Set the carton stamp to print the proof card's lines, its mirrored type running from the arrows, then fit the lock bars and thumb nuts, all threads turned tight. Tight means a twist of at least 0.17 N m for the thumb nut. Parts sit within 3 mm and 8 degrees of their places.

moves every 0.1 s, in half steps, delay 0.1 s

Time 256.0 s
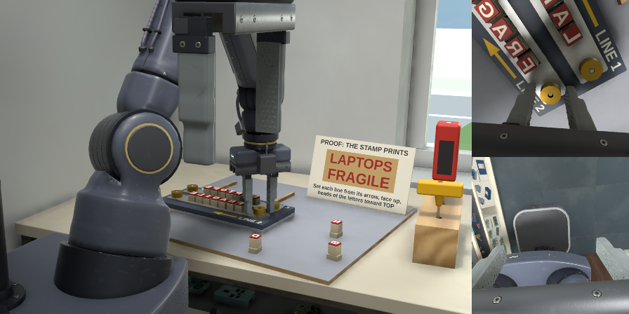C514 R501524362500600500458500409110e425468344 L512597535500600499591500541035e490474495

L498498499500378500500
L498498499500378500500
L498498499500380500500e508502494
L498498499500380500500
L498498499500378500500
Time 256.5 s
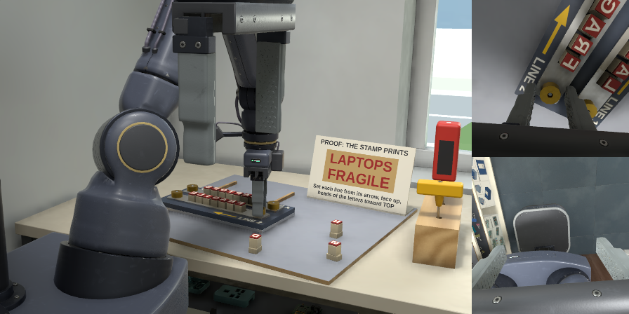C514 R501524362500600500458500409110e425468344 L512596535500600500506500600035e493475493

L498498499500386500478
L497500500500416500500
L497500500500454500500
L497498500500480500500
hold
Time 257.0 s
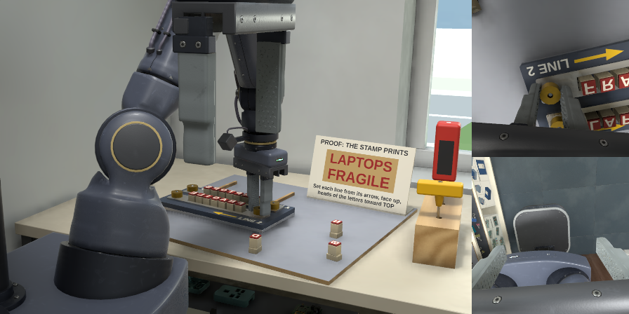C514 R501524362500600500458500409110e425468344 L512597535500600500437501578024e496475491

hold
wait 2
L497498500500548500500
L497498500500596500500
L497498500500618500500
L498498499501622498500
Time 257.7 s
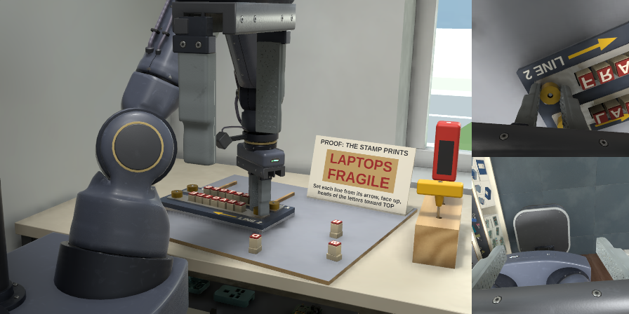C514 R501524362500600500458500409110e425468344 L512597535500600500463500593023e495475491

L498498499501622498500
L498498499500620500500
L498498499500622500500
L498498499501620498500
L498498499500620500500
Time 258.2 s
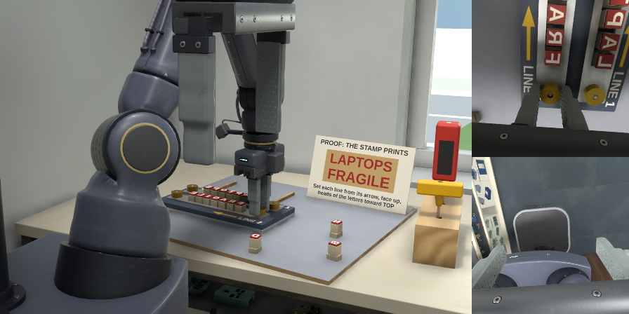C514 R501524362500600500458500409110e425468344 L512597535500600500566500575023e491475494

L498498499500620500500
L498498499500622497500
L497498497500620500500
L497498497500622500500
L497498497498618499500
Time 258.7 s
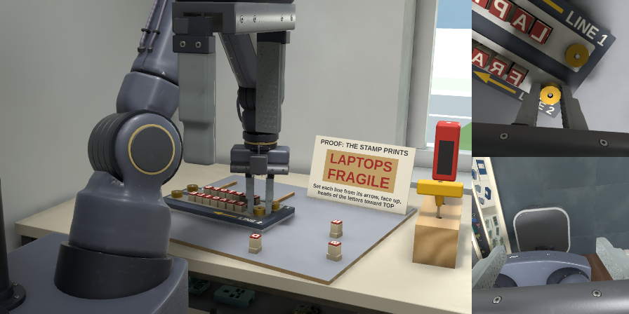C514 R501524362500600500458500409110e425468344 L512597535500600500597500476023e489474495

L497498497500622500500
L496498499501620498500
L496498499498618499500
L496498499500620500500
L496498499500622500500
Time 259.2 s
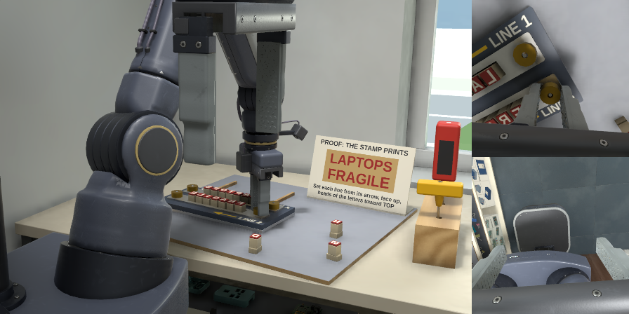C514 R501524362500600500458500409110e425468344 L512597535500600500526500403023e487474497

L496498499500620500500
L496498499500620500500
L497498500500622500500
L497498500501622498500
L497498500501620498500
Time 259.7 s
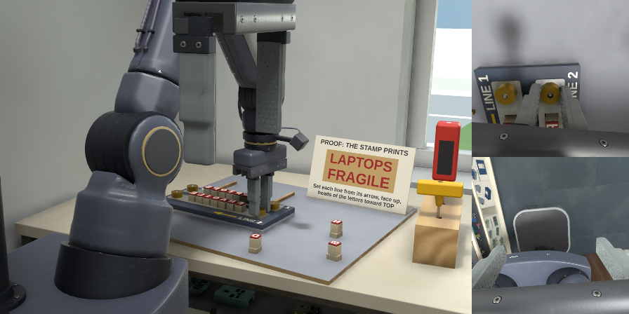C514 R501524362500600500458500409110e425468344 L512597535500600499426500433023e485474498

L497498500501620498500
L497498500501616498511
L497498500501584498500
L497498500500546500500
L497498500500520500500
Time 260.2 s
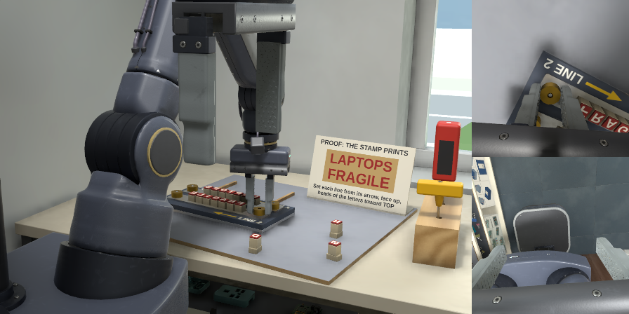C514 R501524362500600500458500409110e425468344 L512597535500600500403500524023e484475499

hold
hold
hold
hold
hold
L498498499500452500500
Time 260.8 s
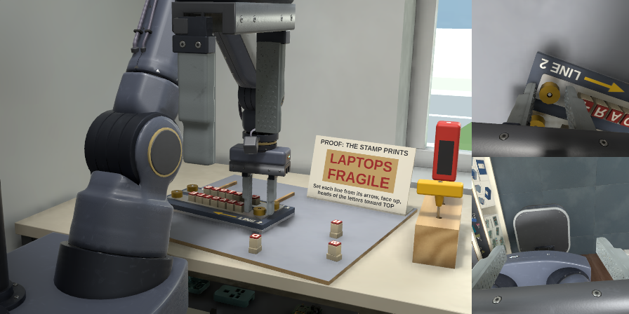C514 R501524362500600500458500409110e425468344 L512597535500600500405500532034e484475499

L498498499500404500500
L498498499500380500500
L498498499500378500500
L498498499500380500500
L497498500500378500500e500500500
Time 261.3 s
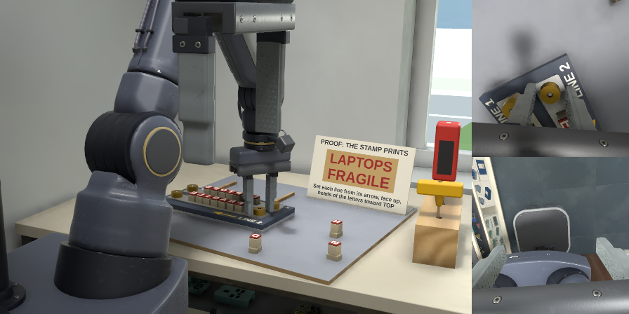C514 R501524362500600500458500409110e425468344 L512597535500600500414500448034e485474498

L497500500500378500500
L497500500500378500500
L498498499500378500500
L498498499500380500500
L498498499500380500500
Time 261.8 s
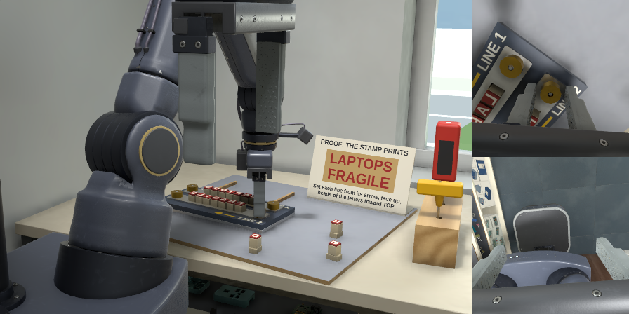C514 R501524362500600500458500409110e425468344 L512597535500600500507500400034e486474497

L498498499500380500500
L498498499500380500500
L497500500498380499500
L497500500498378499500
L497498500500378500500
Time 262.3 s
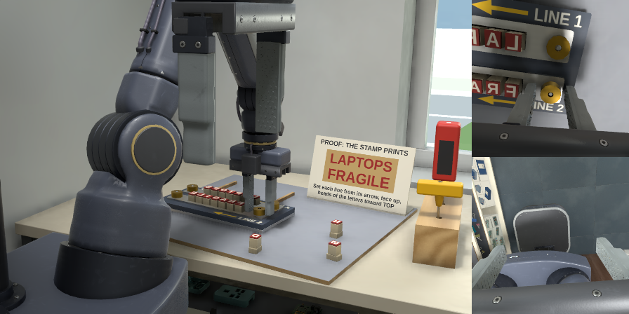C514 R501524362500600500458500409110e425468344 L512597535501600500591499459034e488474496

L498498499499378502500
L498498499499378502500
L498498499500380500500
L498498499500380500500
L498498499500378500500
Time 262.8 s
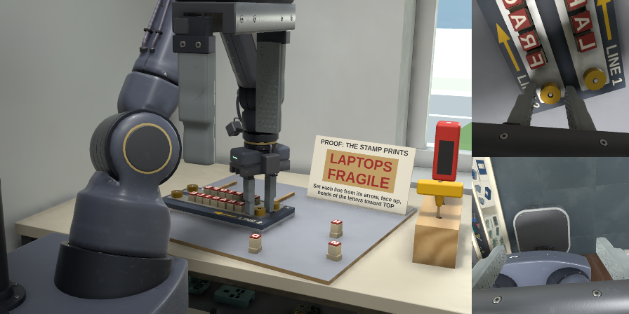C514 R501524362500600500458500409110e425468344 L512597535500600500578500562034e491475494

L498498499500380500500
L498500499500378500500e507500495
L497500500500380500500
L497498500500380500500
L498498499500384500478
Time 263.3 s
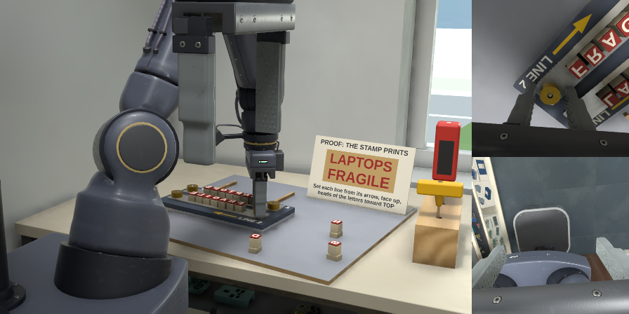C514 R501524362500600500458500409110e425468344 L512597535500600499481501598034e493475493

L498498499500418500500
L498498499500452500500
L497498500500480500500
hold
hold
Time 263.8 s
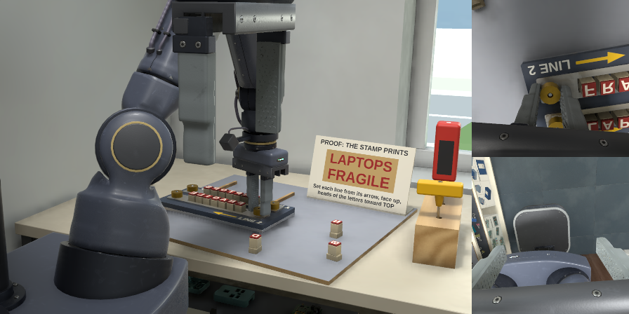C514 R501524362500600500458500409110e425468344 L512597535500600499434501575024e496475491

hold
hold
L497498500500548500500
L497500500500596500500
L497500500501620498500
L498498499501620498500
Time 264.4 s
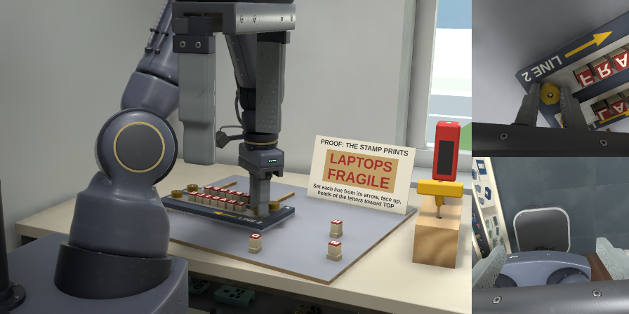C514 R501524362500600500458500409110e425468344 L512597535500600499472501596024e495475492

L498498499501620498500
L498500499500618500500
L498500499500620500500
L498500499501620498500
L498498499501618498500
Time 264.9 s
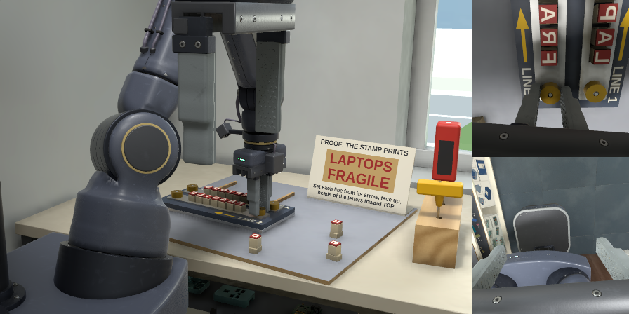C514 R501524362500600500458500409110e425468344 L512597535500600499571500570024e491475494

L498498499501622498500
L498498499501622498500
L498498499500622500500
L497498497500622500500
L497498497498622499500
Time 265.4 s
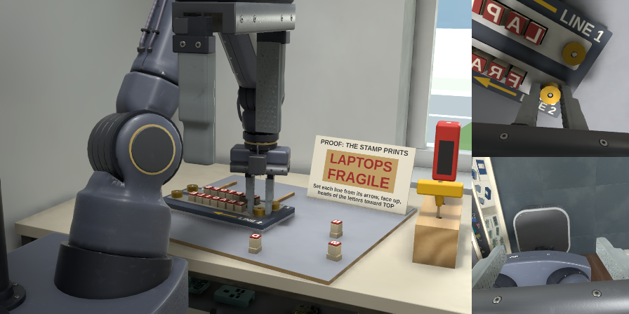C514 R501524362500600500458500409110e425468344 L512597535500600500595500469024e489474495

L497498497498622499500
L496500499500620500500
L496498499500620500500
L496498499498620499500
L496498499498618499500
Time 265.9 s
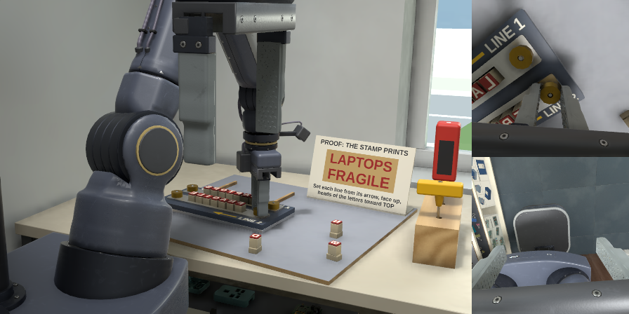C514 R501524362500600500458500409110e425468344 L512597535500600500518500402024e487474497

L496498499500622500500
L496498499500620500500
L497500500501620498500
L497498500501618498500
L497498500501620498500
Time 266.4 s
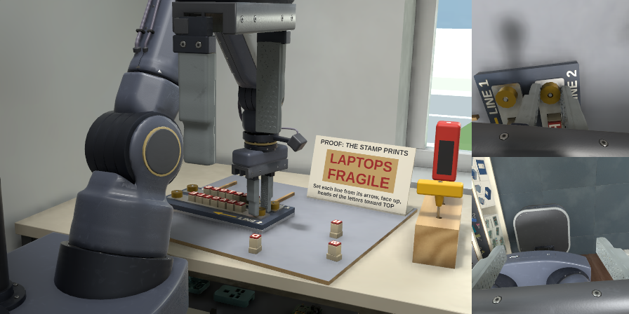C514 R501524362500600500458500409110e425468344 L512597535500600499422500438024e485474498

L497498500501622498500
L497498500501616498511
L497498500501584498500
L497498500501548498500
L497498500501520498500
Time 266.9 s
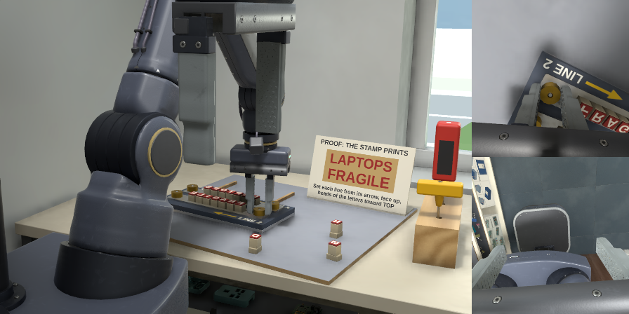C514 R501524362500600500458500409110e425468344 L512597535500600500403500525030e484475499

hold
hold
hold
hold
L498500499500452500500
L498500499498404499500
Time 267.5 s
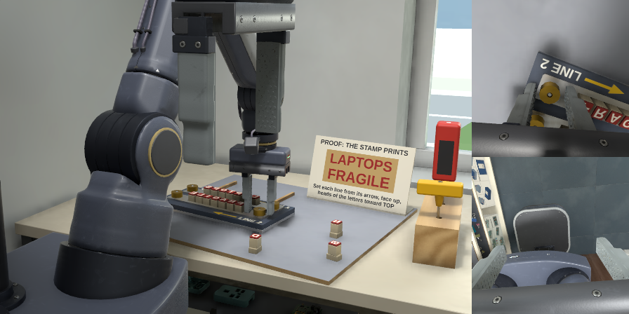C514 R501524362500600500458500409110e425468344 L512597535500600500404500528035e483474499

L498498499498382499500
L497498500499382502500
L498498499499380502500
L498498499500380500500e502500501
L498498499500380500500
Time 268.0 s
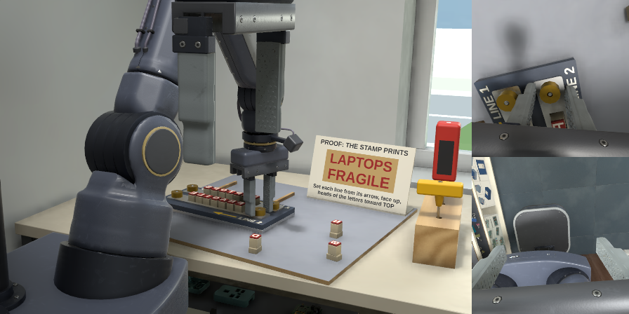C514 R501524362500600500458500409110e425468344 L512597535500600499428500431035e485475498

L497498500500380500500
L500500500500380500500
L498500499500380500500
L498498499499382502500
L498498499499382502500
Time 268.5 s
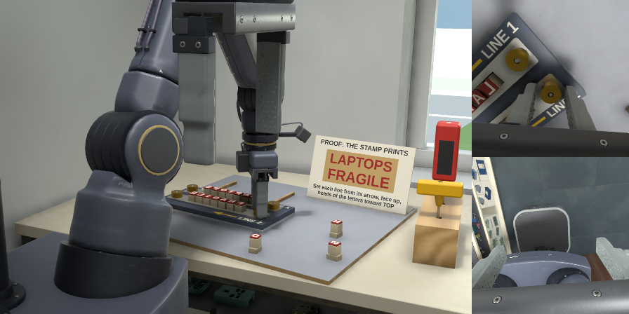C514 R501524362500600500458500409110e425468344 L512597535500600500527500404035e486474497

L498498499500382500500
L498498499500382500500
L497498500500384500500
L497500500500382500500
L498498499500380500500
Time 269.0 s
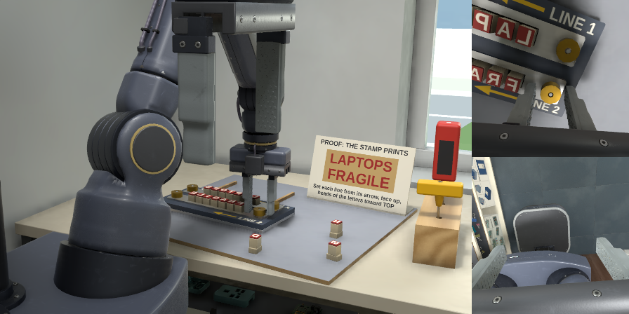C514 R501524362500600500458500409110e425468344 L512597535500600500597500476035e489474496

L498498499500380500500
L498498499500380500500
L497500500500378500500
L498498499500380500500e504502495
L498498499500382500500
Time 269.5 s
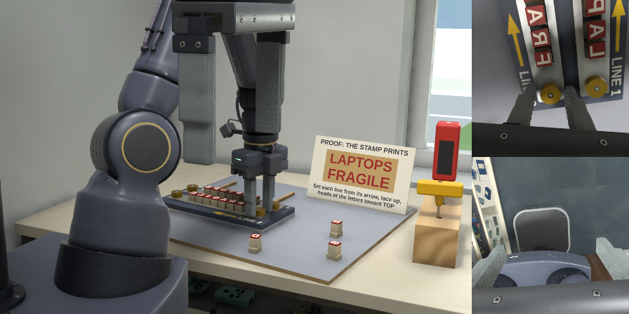C514 R501524362500600500458500409110e425468344 L512597535500600500566500575035e491475494

L497498500500384500500
L498498499500386500478
L498498499500416500500
L498498499500454500500
L497500500500480500500
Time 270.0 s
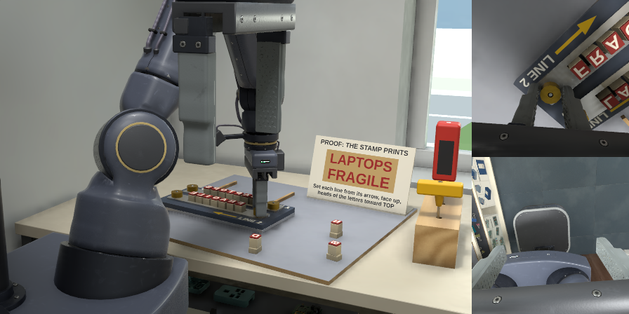C514 R501524362500600500458500409110e425468344 L512597535500600499484501599024e494475492

hold
hold
L497500500500500500500
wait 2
L498500499500548500500
L498500499501598498500
L498500499501620498500
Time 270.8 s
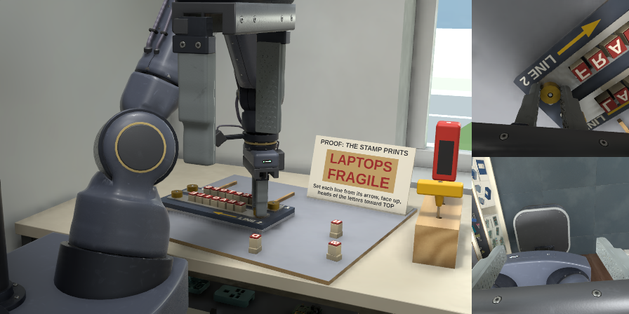C514 R501524362500600500458500409110e425468344 L512597535500600499490501599023e494475492

L497500500500622500500
L497500500500624500500
L498500499500624500500
L498500499501624498500
L498500499501624498500
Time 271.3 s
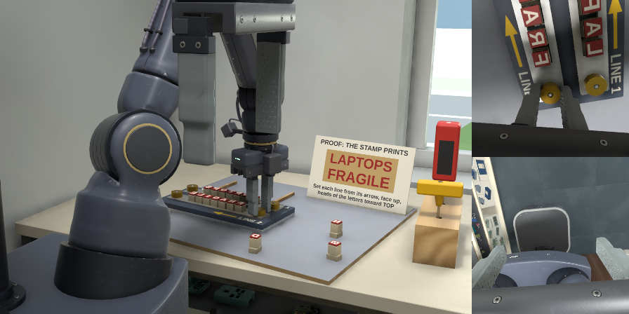C514 R501524362500600500458500409110e425468344 L512597535500600500583500555023e490475495

L498500499500624500500
L498500499500622500500
L498500499500624500500
L497500500500622500500
L496500499501622498500
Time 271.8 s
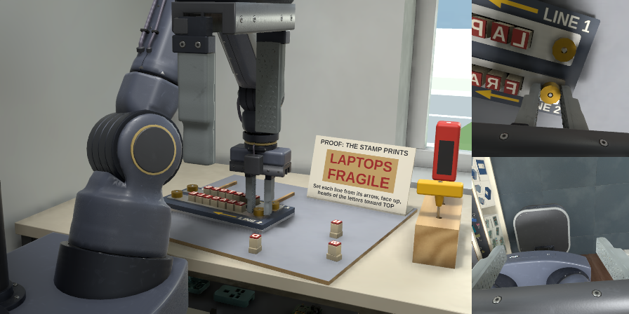C514 R501524362500600500458500409110e425468344 L512597535500600500587500450023e488475496

L496500499501624498500
L496500499500622500500
L496500499500624500500
L497500500500624500500
L497500500500620500500
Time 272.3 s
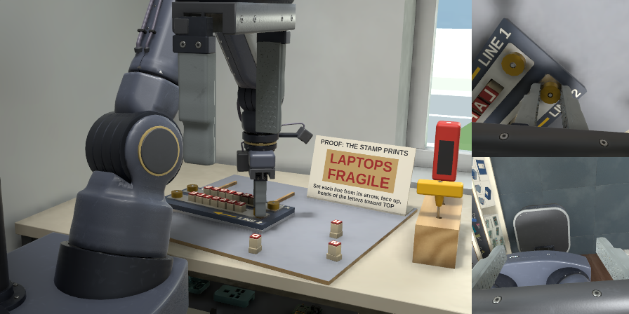C514 R501524362500600500458500409110e425468344 L512597535501600500494500400023e486474497

L497500500500624500500
L497500500500622500500
L497500500500624500500
L497500500501624498500
L497500500501622498500
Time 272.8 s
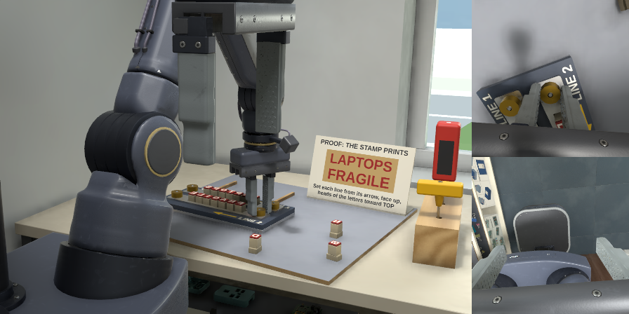C514 R501524362500600500458500409110e425468344 L512597535500600499409500460023e484475498

L497500500501616498511
L497500500501584498500
L497500500501548498500
L497500500501522498500
hold
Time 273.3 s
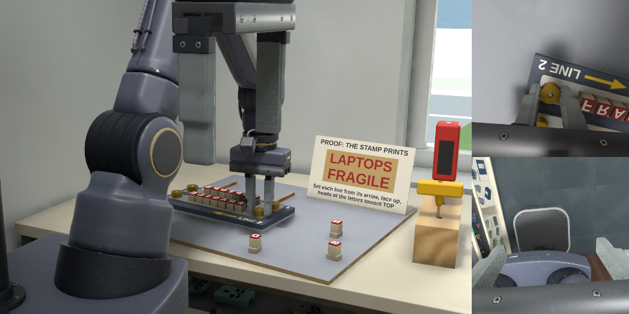C514 R501524362500600500458500409110e425468344 L512597535500600500409500541024e483475499

L498498499
hold
hold
hold
L498498499500452500500
L498498499499404502500
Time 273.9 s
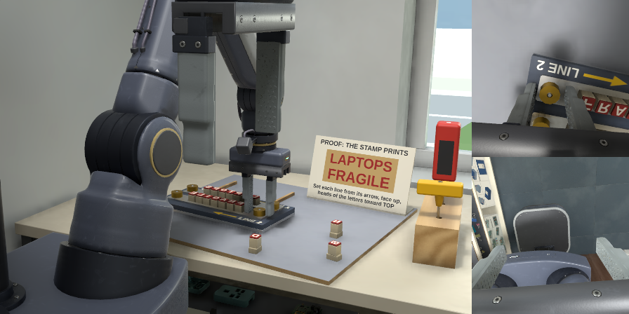C514 R501524362500600500458500409110e425468344 L512597535501600500409501541034e483475499

L498498499499382502500
L498500499500380500500
L498500499500382500500
L498498499500380500500
L499498502500380500500
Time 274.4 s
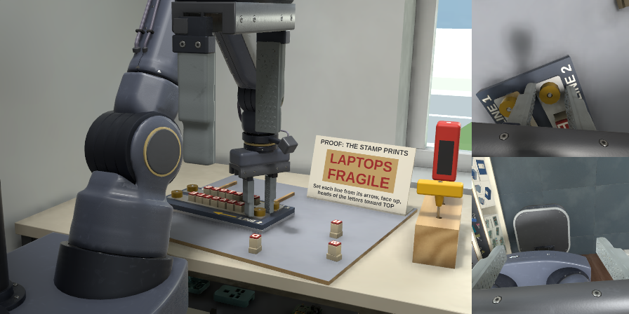C514 R501524362500600500458500409110e425468344 L512597535500600499418500442034e485475498

L497498500500380500500e500500500
L498498499500378500500
L497498500500382500500
L498500499500380500500
L498500499500380500500
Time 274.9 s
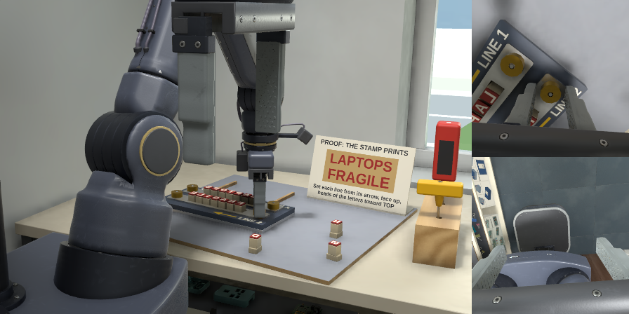C514 R501524362500600500458500409110e425468344 L512597535500600500511500401034e486474497

L498498499500380500500
L498498499498382499500
L498498499498382499500
L498498499500380500500
L498498499499382502500
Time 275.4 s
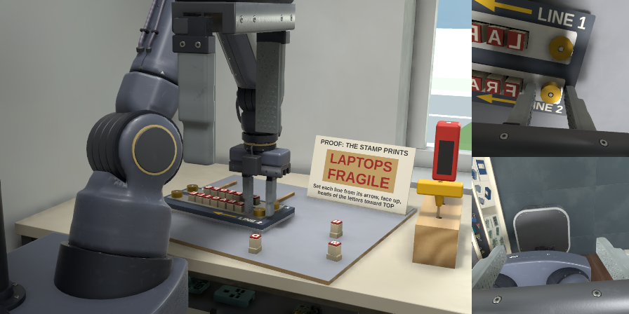C514 R501524362500600500458500409110e425468344 L512597535501600500593499462034e488475496

L498500499500380500500
L497498500500378500500
L497498500500380500500
L498498499500382500500
L498500499500382500500
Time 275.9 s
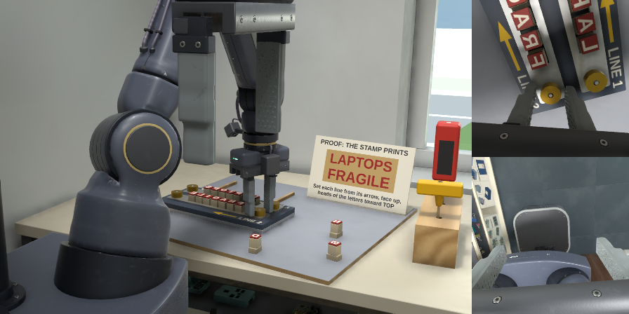C514 R501524362500600500458500409110e425468344 L512597535500600500577500564034e491475494

L498498499500382500500
L497498500500388500478
L498498499500420500500
L498500499500452500500
L498498499500480500500
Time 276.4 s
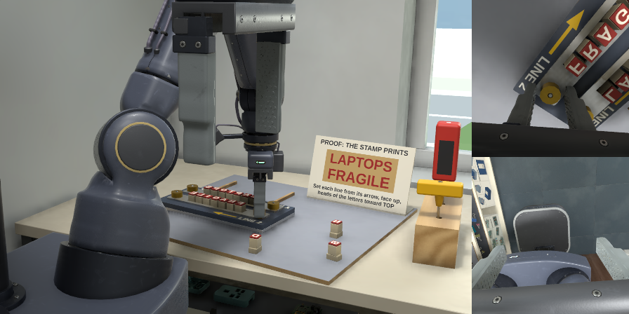C514 R501524362500600500458500409110e425468344 L512597535500600500498500600033e494475492

L497498500
hold
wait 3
L498498499500548500500
L498498499498596499500
L497498500500618497500
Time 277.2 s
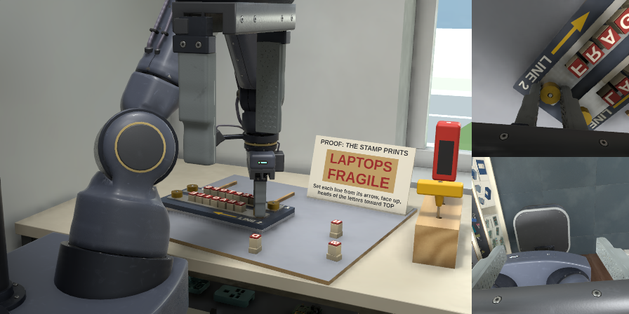C514 R501524362500600500458500409110e425468344 L512597535500600500505500600023e494475492

L497498500500622497500
L498498499500622500500
L498498499502620501500
L498498499500622500500
L498498499500622500500
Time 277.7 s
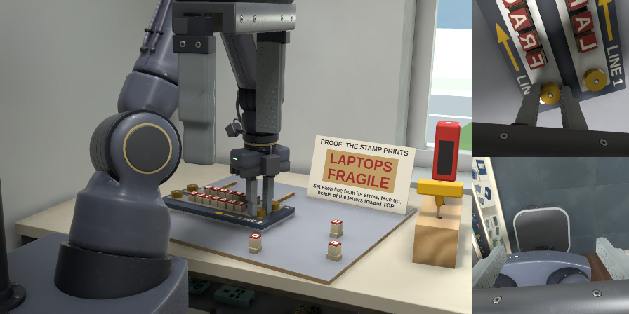C514 R501524362500600500458500409110e425468344 L512597535500600500590500544023e491475495

L498498499501620498500
L497498500501618498500
L497498500500620500500
L497498500500620500500
L497498500500620500500
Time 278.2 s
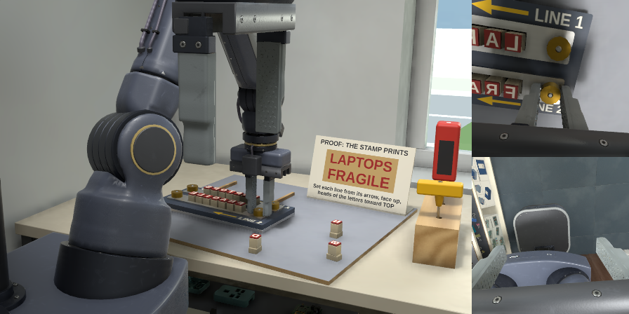C514 R501524362500600500458500409110e425468344 L512597535500600500581500441023e488475496

L497498500500620500500
L497498500500622500500
L497498500498616499500
L497498500498588499500
L497498500500560500500
